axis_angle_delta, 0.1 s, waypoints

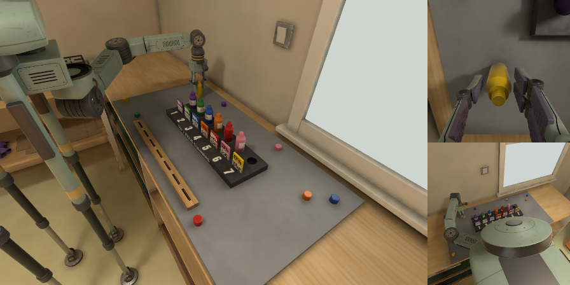R 786 190 81, 0 0 -100, -100 0 0, 49. Base. Camera 242 -784 606, 43 64 -64, 84 -54 2

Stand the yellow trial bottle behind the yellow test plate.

position: 0.0 0.0 -0.1; rotation: -0.07 -0.81 -0.58 0.2; gripper: 3.0
base: 0.1 0.0 0.0
